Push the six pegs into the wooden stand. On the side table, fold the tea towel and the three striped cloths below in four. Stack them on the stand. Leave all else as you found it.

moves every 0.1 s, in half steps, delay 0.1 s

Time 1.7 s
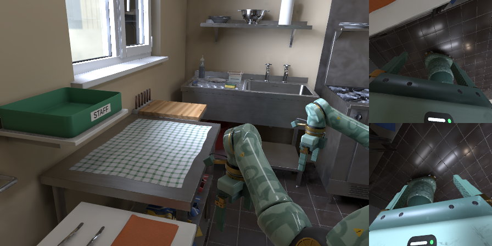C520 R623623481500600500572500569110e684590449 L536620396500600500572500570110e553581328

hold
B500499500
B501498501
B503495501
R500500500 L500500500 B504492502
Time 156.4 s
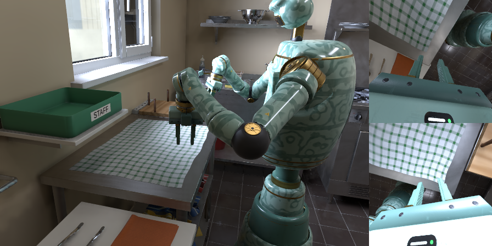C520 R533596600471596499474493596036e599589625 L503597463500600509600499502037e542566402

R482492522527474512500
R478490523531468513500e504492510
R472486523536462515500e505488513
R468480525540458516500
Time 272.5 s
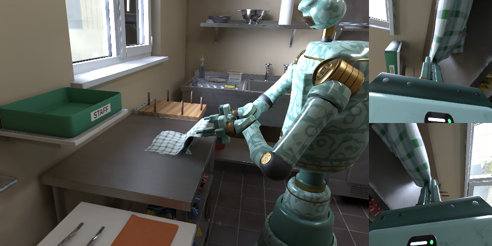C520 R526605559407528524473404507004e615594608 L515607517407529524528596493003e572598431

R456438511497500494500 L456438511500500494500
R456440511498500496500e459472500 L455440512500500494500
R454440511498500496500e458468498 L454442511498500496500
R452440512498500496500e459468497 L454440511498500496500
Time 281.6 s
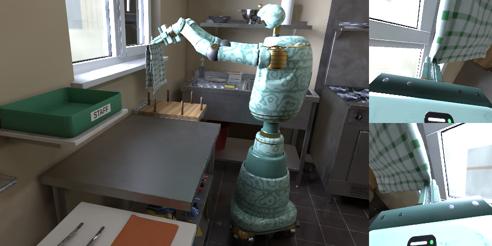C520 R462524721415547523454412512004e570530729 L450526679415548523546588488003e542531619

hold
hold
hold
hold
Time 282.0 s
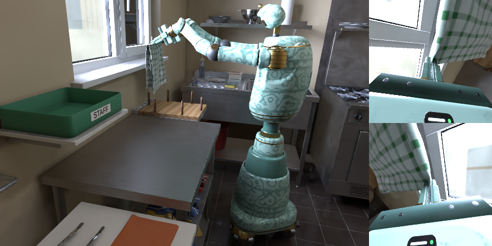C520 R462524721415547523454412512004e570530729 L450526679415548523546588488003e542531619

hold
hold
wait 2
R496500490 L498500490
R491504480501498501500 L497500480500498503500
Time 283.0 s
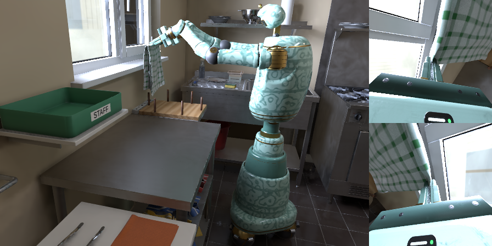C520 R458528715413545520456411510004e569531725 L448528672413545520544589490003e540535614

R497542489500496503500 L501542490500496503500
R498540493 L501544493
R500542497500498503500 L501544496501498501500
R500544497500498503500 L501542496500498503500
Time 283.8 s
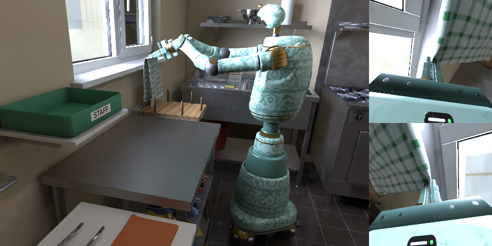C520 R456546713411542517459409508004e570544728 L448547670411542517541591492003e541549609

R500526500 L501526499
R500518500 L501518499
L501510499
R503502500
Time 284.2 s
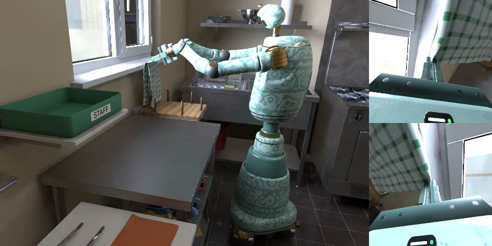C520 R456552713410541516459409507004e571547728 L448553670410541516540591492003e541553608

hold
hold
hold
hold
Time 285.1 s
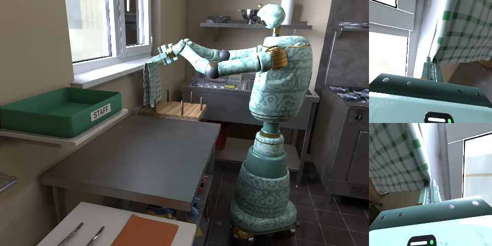C520 R456552713410541517459409507004e571547729 L448553670410541516540591492003e541553608

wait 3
R494498500500500503500 L493498502501500501500
R484498502500500506500 L484498502502500504500
R475502503500498506500 L477500503500498506500
R470506505502498507500 L473504505502498507500
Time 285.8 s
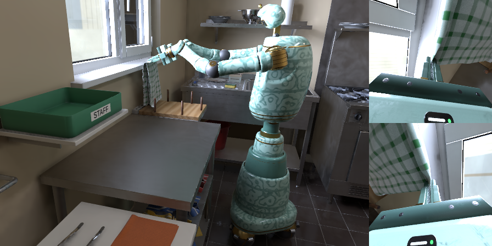C520 R454552713409539516462408507004e571547727 L446553670409539516539592493003e541552609

R473510505502498510500 L475510506502498510500
R480516503502498510500 L483516503503498511500
R493526502502498507500 L494526500
R506530497 L507530498500500503500
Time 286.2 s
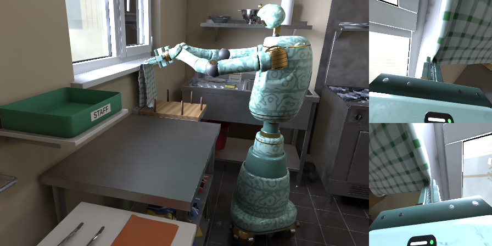C520 R448555714407533515467406505004e569545723 L441556671407533515533594495003e542552612

R517526497 L518526495
R528522497 L527520495
R532516495 L531516494
R532516495 L532516495
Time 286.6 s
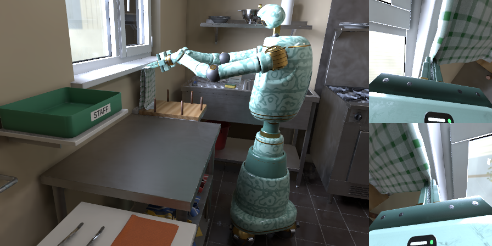C520 R452561713407532515468405505004e571552727 L445562670407533515532595495003e543557609

R530520495 L530520495
R525524497e513524524 L525526497e505522480
R523526497501500501500 L523526497500500503500
R523528497 L521526495
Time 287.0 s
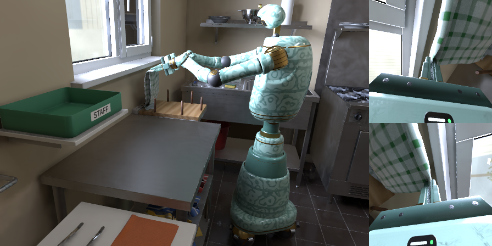C520 R458566713407532515468405505004e575558733 L451567669407532515532595495003e544563604

R522528494 L521528495
R521528495499500501500 L521528495
R523528497 L523528497
R523528497 L523526497
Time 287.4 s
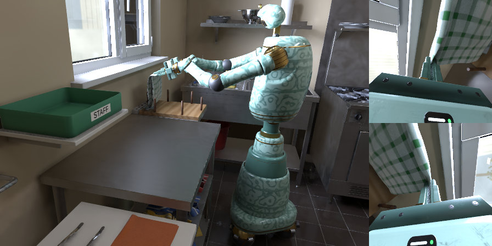C520 R462571712406531515469405505004e578564736 L455572668406531516531595495003e546569601

R523526497 L524528495
R524524495 L524526495
R527526495 L524524495
R525524497 L525526497
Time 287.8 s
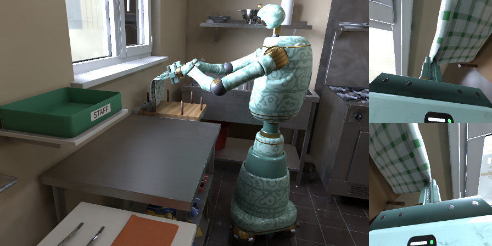C520 R468578711406531515469405505004e581570738 L460579667406531516531595495003e548574598

R525526497 L525526497
R525524497 L525524497
R523520497 L523522497
R520518497 L520518497
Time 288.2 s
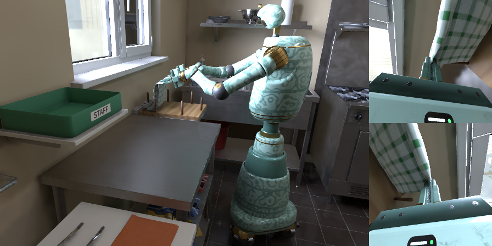C520 R473584710406531515469405505004e585575740 L466585667406531516531595495003e551579596

R517514497 L517516497
R513510498 L513510498
R506506500
hold
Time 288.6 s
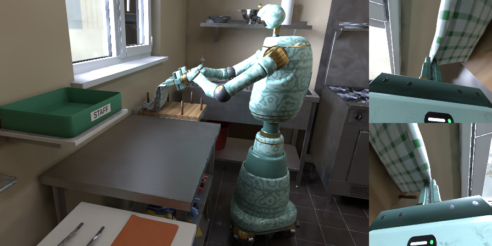C520 R476587709406531515469405505004e588578741 L469588666406531516531595495003e553582594

R501500499
R501498499
hold
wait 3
R507506498 L508506497
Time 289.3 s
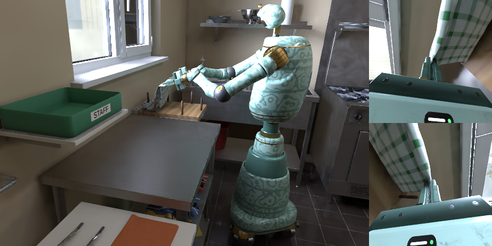C520 R476587709406531515469405505004e588578741 L469588666406531515531595495003e553582594

R516512498501500501500 L517514497500500503500
R524520498 L523520497
R528524497 L527524498
R530528495e520516508 L530528495
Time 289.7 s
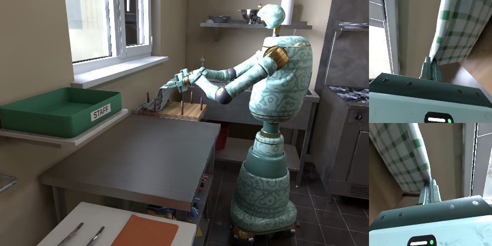C520 R480590709406531515470405505004e590580741 L472591666406530516530595495003e555584593

R530528495499500501500e520516508 L530528495
R530526495500500503500 L528526494
R530526495 L530528495500500503500
R530526495 L530528495
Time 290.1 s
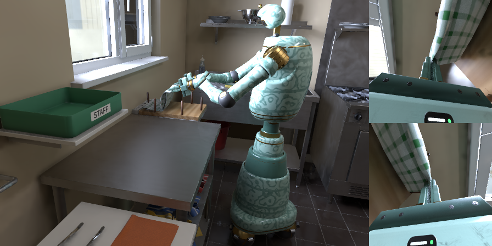C520 R486596708406530515471404505004e595585743 L479597664406530516530595495003e559588590

R530528495 L530526495e514514488
R531526496500500503500 L530526495e514514488
R530524495 L530526495500500503500e518516490
R530526495 L530528495e521516490
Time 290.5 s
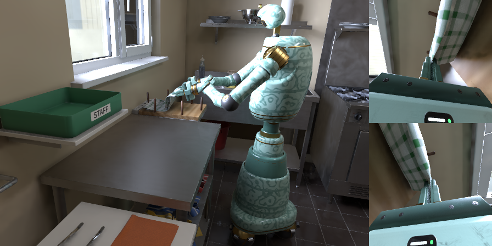C520 R493603707405529515472404505004e600589744 L485603663406529516529596495003e563592588

R530526495500500503500 L530526495500500503500e520514491
R530526495 L530526495e520516491
R531526494500500503500 L531526494501498501500e520516491
R532526495 L531526494502498504500
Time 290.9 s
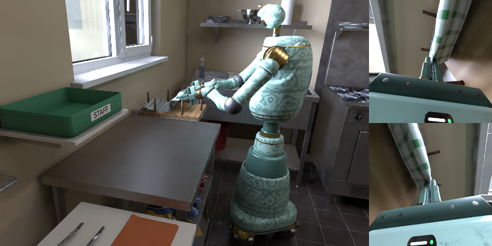C520 R498608706405527515473404505004e605593745 L491609662405528516527596495003e567595585

R531526496501500501500 L530526495
R531526494501500501500 L531524496
R531524494500502503500 L532524495501500501500
R532522495500502503500 L532524495500500503500
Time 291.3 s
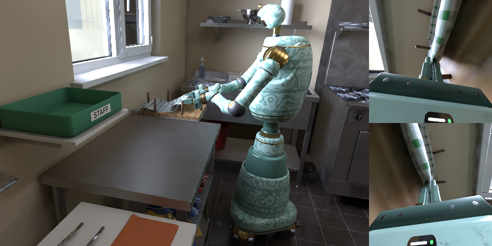C520 R506614704405526515474403504004e611596745 L498615661405526515525597496003e571598584

R532522495500500503500 L531522494500500503500
R534522496502500504500 L534522494500500503500
R534520496502500504500e523508505 L534520494502500504500
R534520494502500504500e523506505 L534520494500500506500
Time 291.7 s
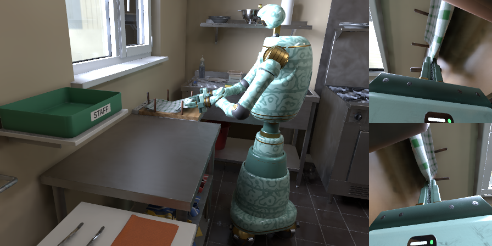C520 R513619703404523516477403504004e617600745 L505620660404524516523597496003e576601582

R534518494500500506500 L532518495500500506500
R532518495 L531516496502500504500
R528514497500500503500 L530514495502500504500
R521510495502500504500 L523510497
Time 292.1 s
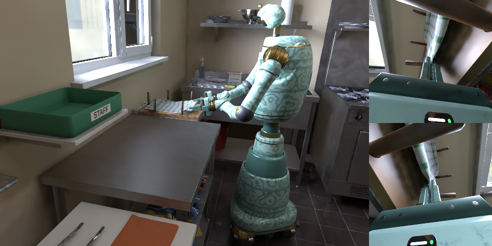C520 R520623702403521516480402504004e622601745 L512624659403520516520598497003e581604580

R514508497 L516508498
R508504500 L507502498
hold
hold
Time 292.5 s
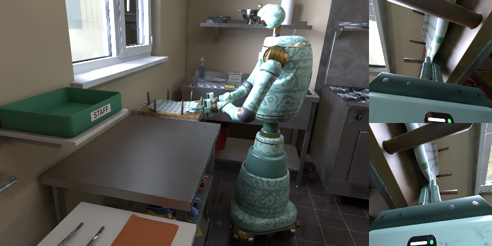C520 R523625702403519516481402503004e625602745 L515625658403519516519598497003e584605579

hold
hold
hold
hold
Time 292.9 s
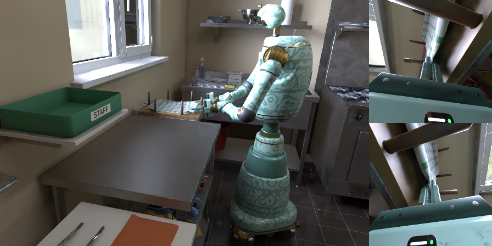C520 R523625702403519516481402503004e625602745 L515625658403520516519598497003e583605579

R500496500500500500516 L500498500499500501517
R500494500 L500496500
hold
hold
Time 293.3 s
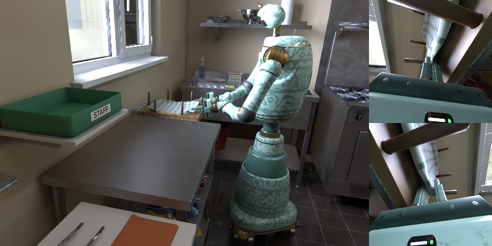C520 R522624702403519516481402503020e625602745 L515625658403519516519598496003e583604579

hold
hold
hold
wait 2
R514500497 L513498498
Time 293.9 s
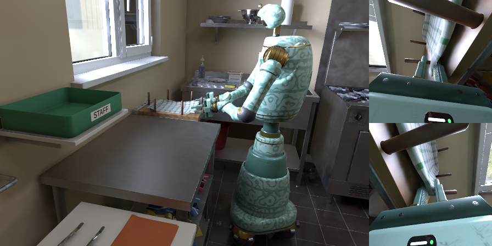C520 R522624702403519516481402503020e625602745 L515625658403519516519598496020e583604579

R527498495 L527498495
R539498493 L539500493e517506488
R545498493500500500503 L548500493501500501503e520506488
R551500493 L551500493
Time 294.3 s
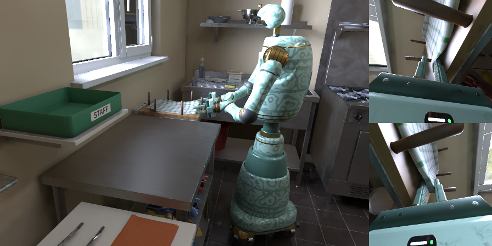C520 R527624701403519516481402503020e628603746 L520625657403519516519598496020e586605578

R552496492500500500505 L551496490500500500506
R551492493e528502508 L551492490
R546490492e526500508 L548490493
R542490493e527502504 L544490495
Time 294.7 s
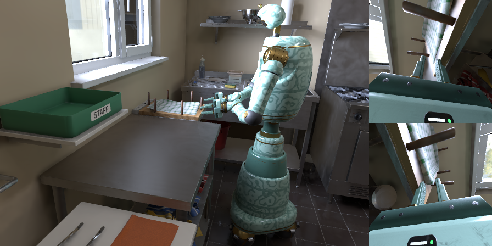C520 R539623699403519516481402503027e635604748 L531624655403519516519598497026e592607575

R538490495500502500504e526502502 L538490495500500500504
R530490495 L530490495
R520490497 L520492497
R510496498 L510496498
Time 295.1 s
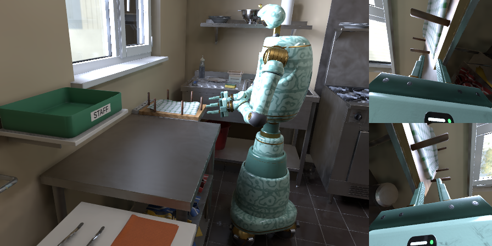C520 R547621698403520516481402503031e641604748 L539622654403519516519598497030e597608573

hold
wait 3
L501500501
R500500500
hold
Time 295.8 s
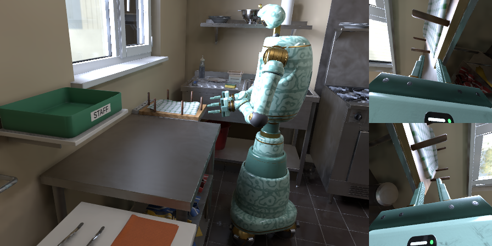C520 R548621698403520516481402503031e642604748 L541622654403519516519598497030e598608573

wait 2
B499502500
B496506500
B493510500
B490514500
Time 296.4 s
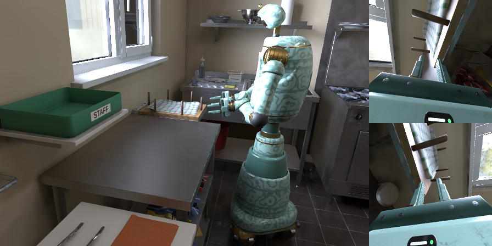C520 R548621697403520516481402503031e642604747 L541622654403519516519598497030e598608572

B488519500
B486523500
R500500497 B483527499
B480530499
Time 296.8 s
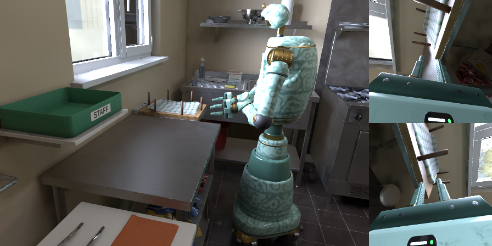C520 R551621688403520516481402503031e645604738 L544622644403519516519598497030e601608563

B479532500
B477535500
B475538500
B475539500
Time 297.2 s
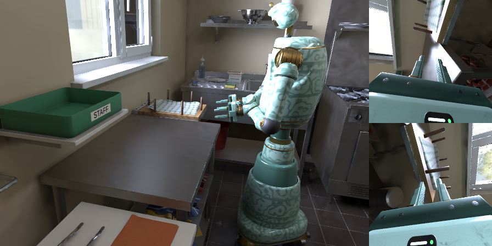C520 R557621672403520516481402503031e650604722 L549622629403519516519598497030e606608547

B474541500
B473542500
B472542499
B472542499
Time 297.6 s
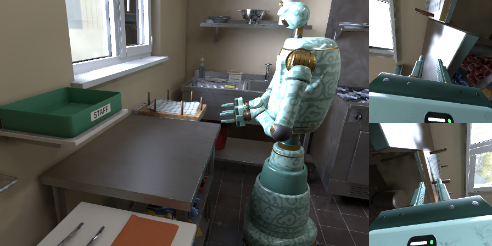C520 R563621652403520516481402503031e657604702 L556622608403519516519598497030e613608527

B473542500
B474541500
B475539500
B475538500
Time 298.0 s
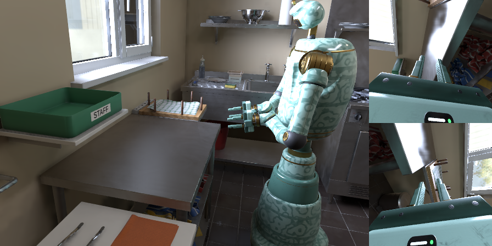C520 R570621631403520517481402503031e664604682 L563622588403519517519598497030e620608507

B477535500
B479533499
B481529499
B483526500
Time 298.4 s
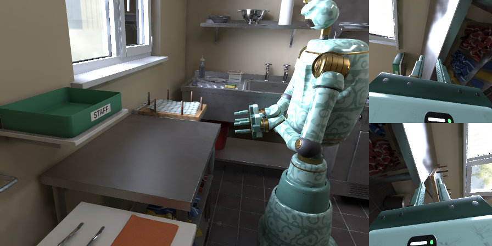C520 R576621615403519517481402503031e670604664 L568621572403519517519598497030e625608489

B485523500
B488519500
B491514500
B493510500
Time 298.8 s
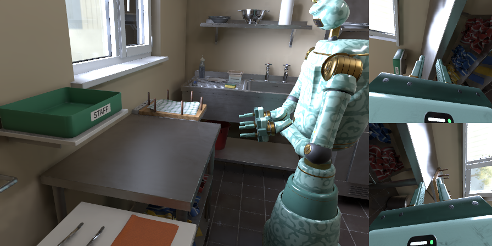C520 R580621602403519517481402503031e674604653 L573622559403519517519598497030e629608478

B496506500
hold
hold
hold
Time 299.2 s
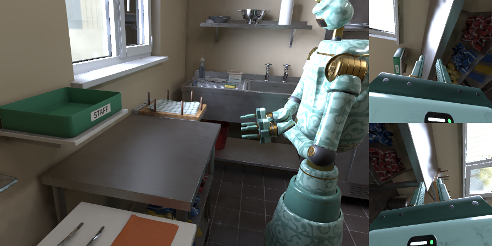C520 R581621599403519517481402503031e675604649 L574622556403519517519598497030e630608474

hold
hold
R492518500498502496507 L490518504498502496507
R482538505498504493521 L478538509498504493521
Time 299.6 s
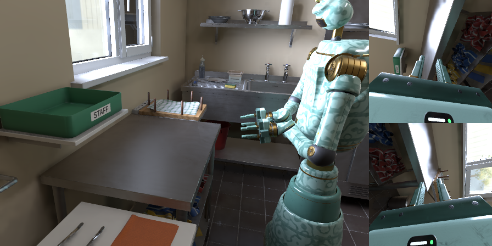C520 R581621599403520517481402503031e675604649 L574622556403519517519598497030e630608474

R472558506497506489500 L465556514498504487500
R466572506497506483513 L458570518497506483513
R465576505497506483500 L455576518497508483500
R466574506497506483506e468506475 L457574517497508483506e462492519
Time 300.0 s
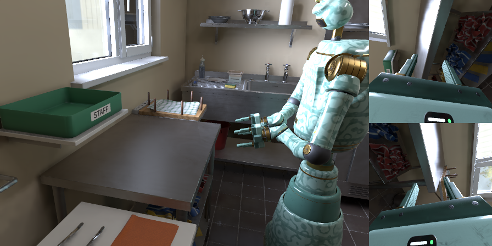C520 R575633600406528520473404506064e672606645 L567633559406528519527596494064e626608477

R473558505497504486500e471502484 L468556513497506486500e468492516
R483538503498502490500 L479536510498504490500
R494518500498502496500 L492518506
R500504500
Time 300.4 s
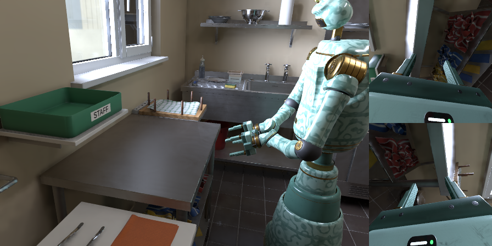C520 R569645601410536523465407509070e666607641 L560645562410536522535593491070e620606481

L501500499
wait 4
L501498499
hold
hold
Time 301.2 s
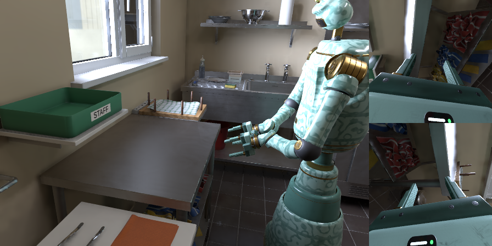C520 R569646601410537523464407510070e666607640 L559647562410537523536593491070e620606481

hold
R500502500 L500502500
R500510500e511516491 L500510500e516518501
R501522499e521534484 L500522500e528536502
R501532499e522546483 L501532499e528546502
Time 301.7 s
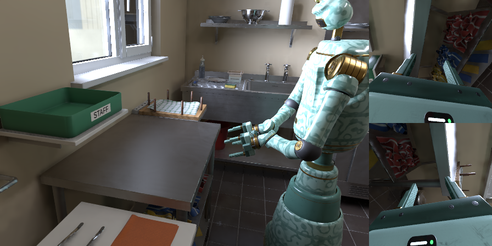C520 R569647602410537523464407509070e667608639 L559648562410538523536593491070e621608481

R500540500e519550483 L500540500500500500500e526550505
R500550500e518550481 L501550501e526552508
R501552499500500500500e515548484 L501552501e523550508
R503546500e512546487 L500544500e518548504
